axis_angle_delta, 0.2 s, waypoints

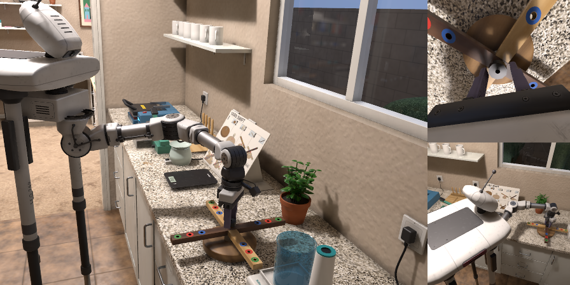R 850 -104 981, 0 0 -100, -15 -99 0, 43. Base. Camera 1038 -1189 1626, -22 92 -33, 97 24 4

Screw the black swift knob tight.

position: 0.2 0.2 -0.2; rotation: -0.02 -0.94 0.34 0.1
base: 0.0 0.0 0.0
